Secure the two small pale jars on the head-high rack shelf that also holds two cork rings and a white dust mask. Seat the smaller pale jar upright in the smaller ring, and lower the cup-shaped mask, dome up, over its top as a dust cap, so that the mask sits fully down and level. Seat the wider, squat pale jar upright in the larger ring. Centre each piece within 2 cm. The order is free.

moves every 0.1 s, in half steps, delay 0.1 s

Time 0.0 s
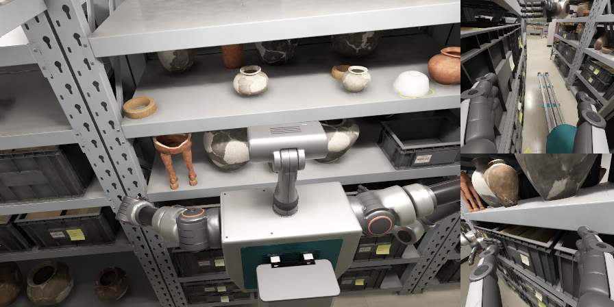C540 R607742457436507577577512563126t500425645i523574647m500574647r477574647e682664403 L512780454597524495494502400126t500576645i523426647m500426647r477426647e390716434

hold
R492502498497500499500t500506500i500495500m500495500r500495500 L495486496501500497500
R479508497493498497500t500510500 L485466488503500493500
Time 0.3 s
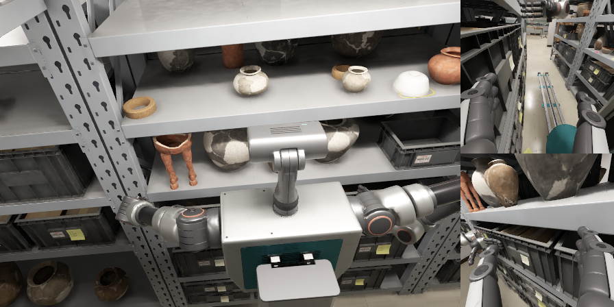C540 R607742457436507577577512563126t500425645i523573647m500573647r477573647e682664403 L511779453597524495494502400126t500576645i523426647m500426647r477426647e390716434

R462512497488496493500t500504500i500496500m500496500r500496500 L472444480504500488500
R447516497483494490500t500502500i500496500m500496500r500496500 L463422474505500482500
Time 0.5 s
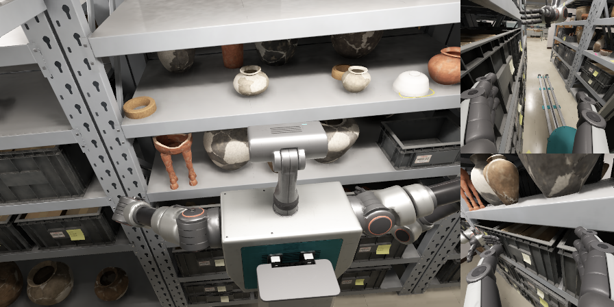C540 R603744457435512575576513563119t500432646i523569647m500569647r477569647e682665403 L508772451598519496495504400126t500576645i523426647m500426647r477426647e386712430

R439518495481492489500t500501500i500496500m500496500r500496500 L458412470507500481500
R436518495479490490500 L457408469507502481500e458458441
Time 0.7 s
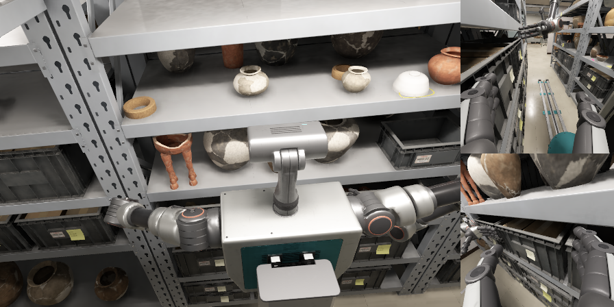C540 R596746457434520572575515565116t500432646i523566647m500566647r477566647e683667403 L503762448599513496496507400126t500576645i523426647m500426647r477426647e380707424

R438516494477490491500t500499500i500501500m500501500r500501500 L458406470507502481500e460468426
R441514494477488491500t500505501i500498500m500498500r500498500 L458408470506502484500e462470419
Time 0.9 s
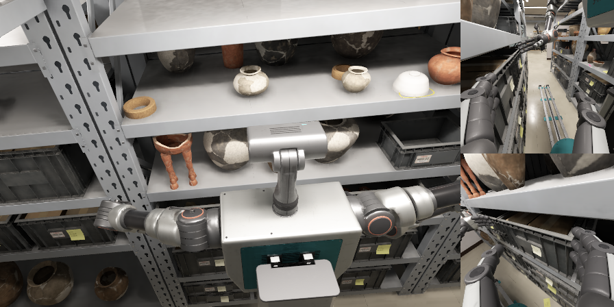C540 R590748456432527569573517566114t500433646i523565647m500565647r477565647e683669403 L500754445600508496496509401126t500576645i523426647m500426647r477426647e378705420

R445510494477488491500t500501499i500499499m500499499r500499499 L455410470505502487500e467464419
R448504494478488493500t500504500i500498500m500498500r500498500 L454408471507504488500
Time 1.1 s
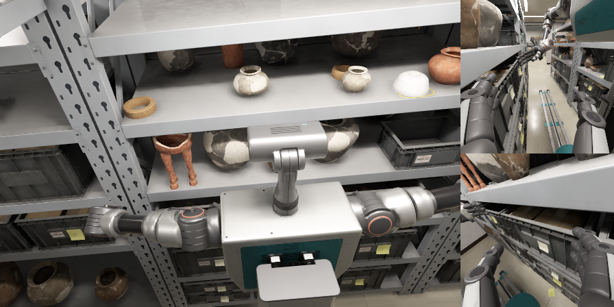C540 R582750455430537561571521568111t500435646i523564647m500564647r477564647e684674402 L494741441600502496496512401126t500576645i523426647m500426647r477426647e372699406

R453498495478486496500t500510501i500495501m500495501r500495501 L453406474507504493500
R461496495478484496500t500499499i500501500m500501500r500501500 L454406478507504496500
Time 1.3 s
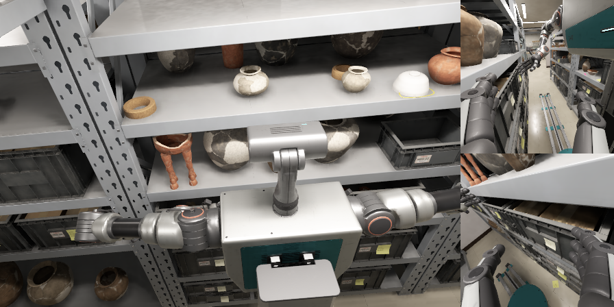C540 R577750454428543554567526569108t500437646i523563647m500563647r477563647e684678401 L489731438600500495495515401126t500576645i523426647m500426647r477426647e369693397

R466488496479484497500 L455406480506504498500
R472480497480484499500 L456404484506504498500
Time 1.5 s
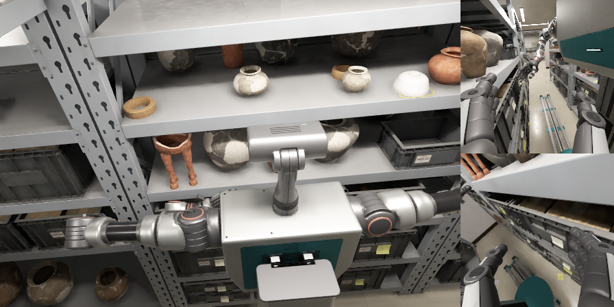C540 R574749454426547548564530571107t500438646i523562647m500562647r477562647e684679401 L485723436600499494494517402126t500576645i523426647m500426647r477426647e368690392

R477472498480484499500 L457400490506504498500
R481464501478484500500t500499500 L458400495506502498500
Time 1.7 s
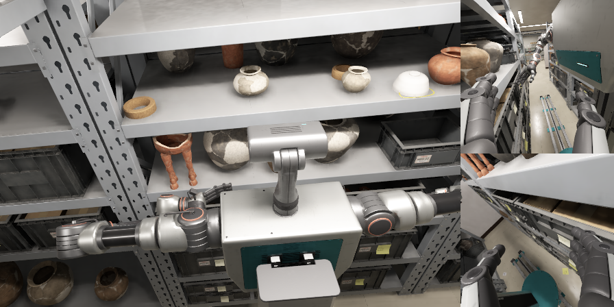C540 R571746453423551540560535572111t500435645i523564647m500564647r477564647e684680401 L480712435600500493493519402126t500576645i523426647m500426647r477426647e367686383

R486452500478484500500 L461400500508500497500
R488440501480484499500 L465398505507498496500e504494452
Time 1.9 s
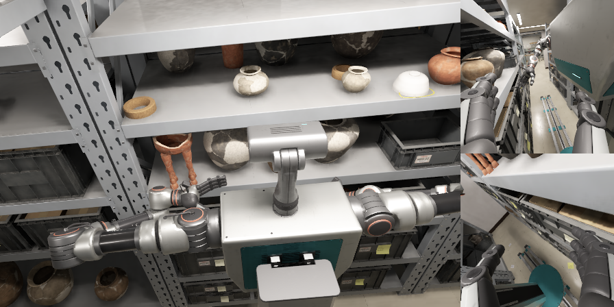C540 R569742453421554530556541572112t500434645i523564647m500564647r477564647e684681401 L475701434600500493493522403126t500576645i523426647m500426647r477426647e368683374

R492432503483484497500e500502500 L467398508507496493500e505502461
R495428503485486496500 L471396510508494490500e502502470
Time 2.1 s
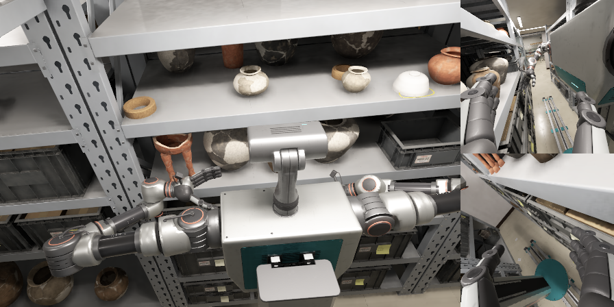C540 R568735453420556521552546572112t500434645i523564647m500564647r477564647e684679401 L472690435600499494494525403126t500576645i523426647m500426647r477426647e369682369

R498426501489490495500 L475396512507492488500e504504478
R501424502494494494500 L476396514506492484500
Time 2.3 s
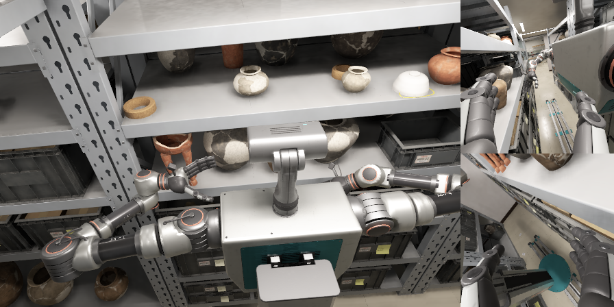C540 R567726453420559514549549572112t500434645i523564647m500564647r477564647e684680402 L468678436600496496497528404126t500576645i523426647m500426647r477426647e369682365

R501424502498496494500 L476396514507490481500
R503424501504498495500 L478394515507486481500
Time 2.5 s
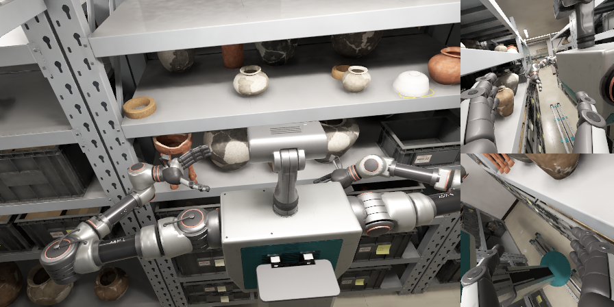C540 R568718453422561512549549572112t500434645i523564647m500564647r477564647e684680402 L466666437600491499502530405126t500576645i523426647m500426647r477426647e370682363

R503424498507500496500e498512511 L481394515507486481500
R503426498508500494500e499526520 L482396512507486481500
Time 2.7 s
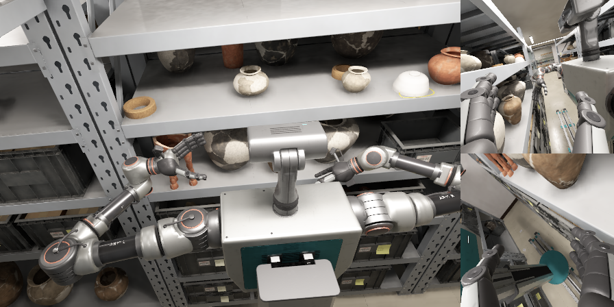C540 R568707453424563513550545574112t500434645i523564647m500564647r477564647e684682403 L463652439598483505510533406126t500576645i523426647m500426647r477426647e370683363

R507426500511504495500e498516518 L485394513505482479500e499510506
R509426499514506495500e498508516 L486394514504482478500
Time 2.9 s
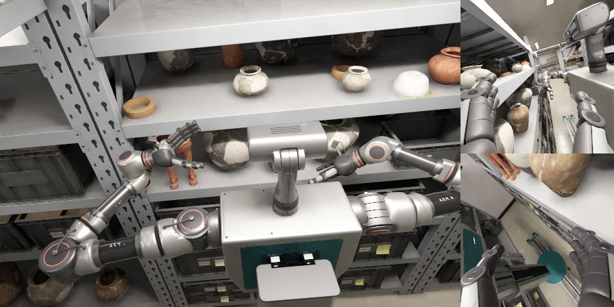C540 R569699453425564517553541575112t500434645i523564647m500564647r477564647e683684405 L461640441597477511519534408126t500576645i523426647m500426647r477426647e370683363

R511426498517506496500e500502514 L486394512504482478500
R513426498518508498500e499492506 L487394513504480478500
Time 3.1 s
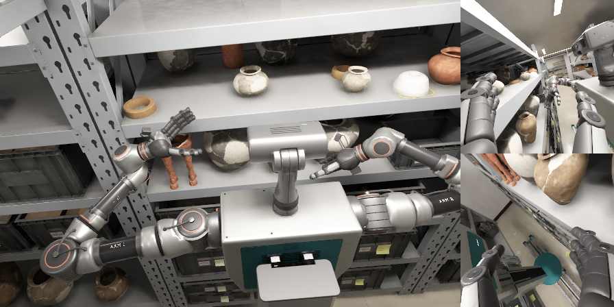C540 R570690453427564523555535576112t500434645i523564647m500564647r477564647e683684407 L460628442594469517527534410126t500576645i523426647m500426647r477426647e369684365

R516426499519510499500 L489394512504478478500
R516428499521512498500 L492392510505476479500
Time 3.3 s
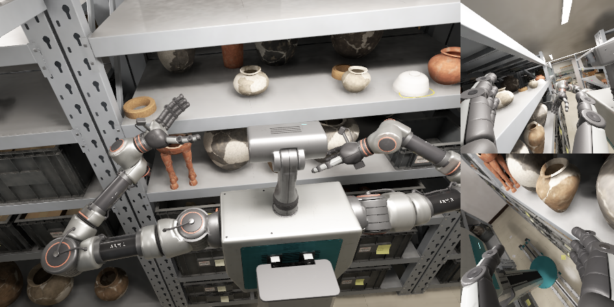C540 R572682453429563531558529576112t500434645i523564647m500564647r477564647e683682406 L459616444590462523537533413126t500576645i523426647m500426647r477426647e369683368

R517428500522514500500 L495392511503474479500
R519428504522514500500 L496392512498474479500
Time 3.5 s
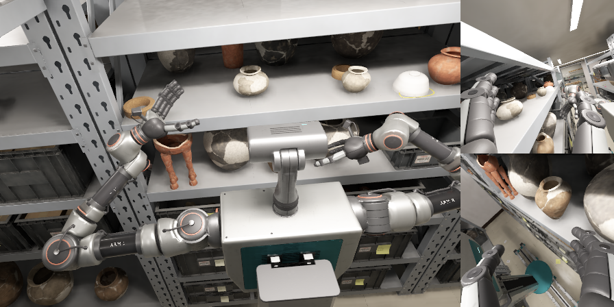C540 R574673453431560540563522575112t500434645i523564647m500564647r477564647e683680407 L458604445584456531547531417126t500576645i523426647m500426647r477426647e368682372

R517444503517510500500 L497416507497478485500
R507470503510506501500 L498454504497486492500
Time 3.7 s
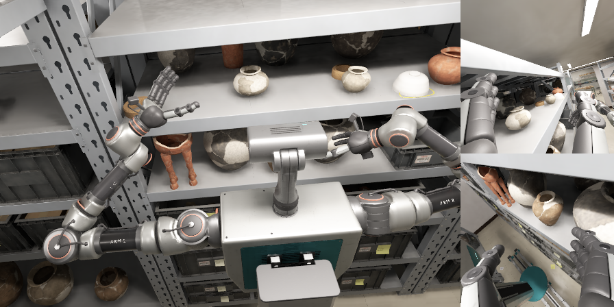C540 R576667453433557547566517573112t500434645i523564647m500564647r477564647e683680409 L458595446579452538555528421126t500576645i523426647m500426647r477426647e368679377

R503484501506504501500 L497474502498492497500
R503486501 L496480501498494497500
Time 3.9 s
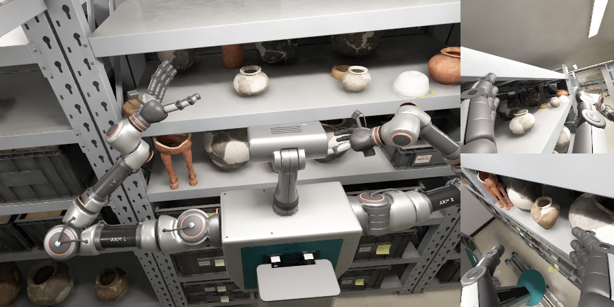C540 R577665453433556550567516572112t500434645i523564647m500564647r477564647e682680410 L458592446577451541558526423126t500576645i523426647m500426647r477426647e367678378

R503486501504502499500 L497482499498494497500
R504486502504502499500 L500480500498494497500
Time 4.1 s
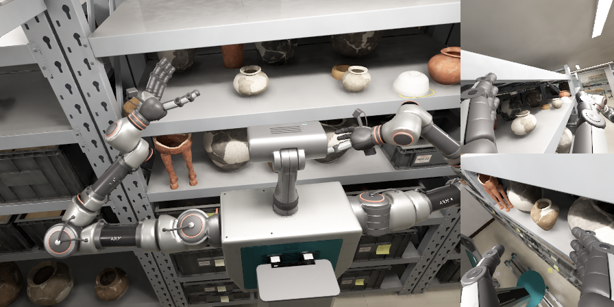C540 R577663453434555551568514572112t500434645i523564647m500564647r477564647e682680411 L458590446576451543560525424126t500576645i523426647m500426647r477426647e367678379

R504488502504502499500 L499480503496494498500
R506488501506504501500 L501482502496494498500
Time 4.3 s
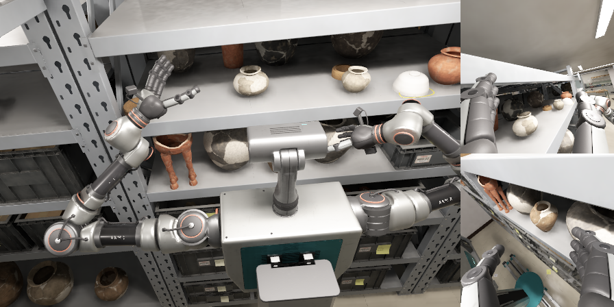C540 R578662454434555552568514572112t500434645i523564647m500564647r477564647e682680412 L458589447574450545561524425126t500576645i523426647m500426647r477426647e367677380

R504486499 L500480500496494498500e499490510
R504486499503502501500 L499480498497494499500e499490510
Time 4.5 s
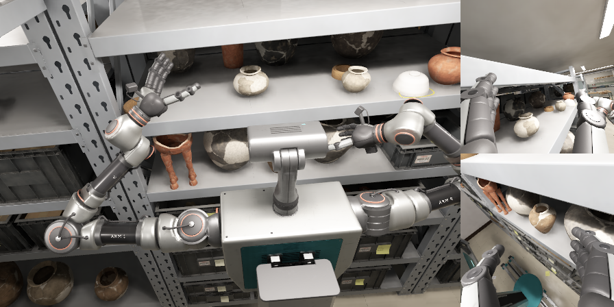C540 R578660454435553554569512571112t500434645i523564647m500564647r477564647e682679411 L458586447572450548564522426126t500576645i523426647m500426647r477426647e367675382

R507476503507506500500 L497480499492490498500e501490516
R513456505514510500500 L499482503483484500500e501486526
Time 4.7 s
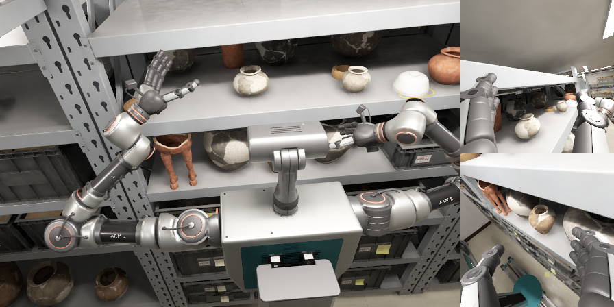C540 R579659454435553555570512571112t500434645i523564647m500564647r477564647e682679412 L458585447571451550565521427126t500576645i523426647m500426647r477426647e367675382

R517440508518512502500e493482526 L502490503475480502500e502480535
R518434509519514504500 L501508502470482506500e502488549
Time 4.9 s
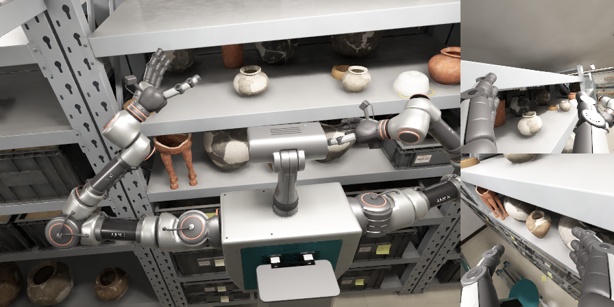C540 R581651455438547563574506567112t500434645i523564647m500564647r477564647e680677417 L458583448567457561571514431126t500576645i523426647m500426647r477426647e368672387

R520432508521516503500 L497524499468482507500e505504583
R520432508521516503500 L490534499468482507500
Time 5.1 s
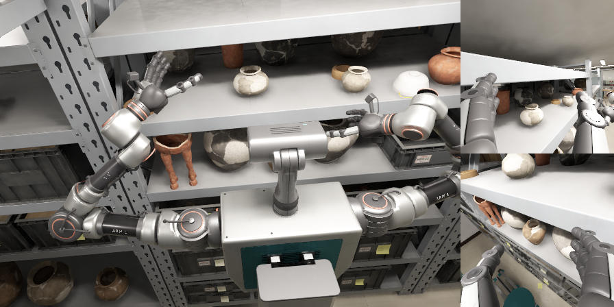C540 R584643456442541570578502563112t500434645i523564647m500564647r477564647e679674420 L458586448564467570575507435126t500576645i523426647m500426647r477426647e368672396

R519432514521516505500 L482542505467482508500
R518432512521514505500 L476548507469482511500
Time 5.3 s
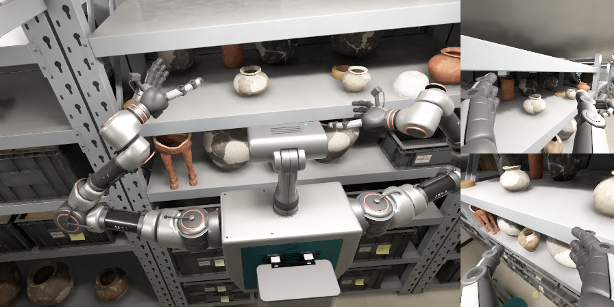C540 R586635458446535577581499558112t500434645i523564647m500564647r477564647e678671423 L456591449559478577580501439126t500576645i523426647m500426647r477426647e369671397

R517438508519512504500 L470554506472482512500
R513452505515510504500 L462554509475484512500
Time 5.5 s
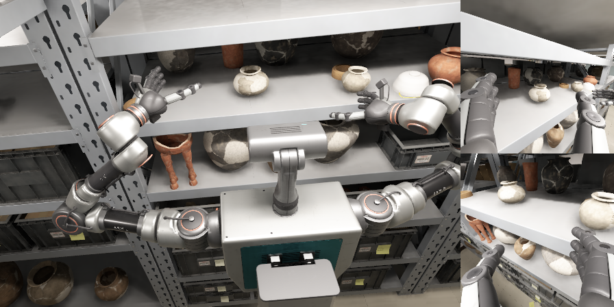C540 R588628459449528581584496554112t500434645i523564647m500564647r477564647e677668425 L453597450555490583583499445126t500576645i523426647m500426647r477426647e368671394

R509464506511508502500 L462550511480486513500
R506474506508506502500 L469536511486490512500
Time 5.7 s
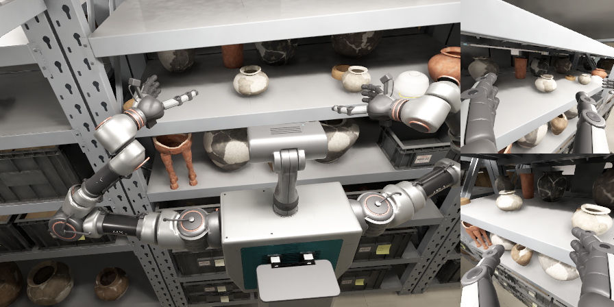C540 R589625459450525583585495552112t500434645i523564647m500564647r477564647e676668426 L449602451552497586586498448126t500576645i523426647m500426647r477426647e368672391

R503484505506504501500 L480524509490494507500
R502492503 L492510506495496503500
